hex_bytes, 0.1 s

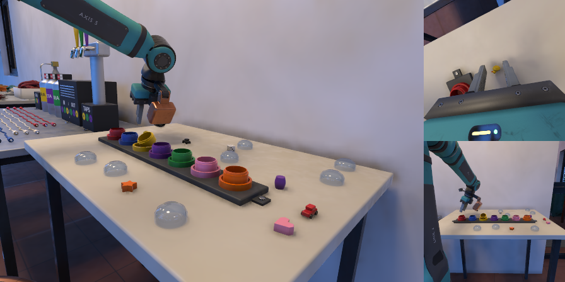R -212 136 841, -27 89 38, 82 0 57, 37. Camera 191, 1 23 97, 100 -4 0

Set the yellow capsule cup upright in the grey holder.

7C880686280181180CAAC
